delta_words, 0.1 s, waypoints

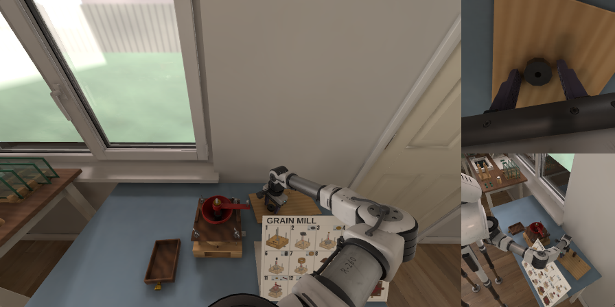R 204 697 485, 0 100 0, -59 0 81, 52. Base. Camera 721, 0 60 80, 100 0 0

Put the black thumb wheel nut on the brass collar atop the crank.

R left 1 up 1 cw 1 close 40 B500500500
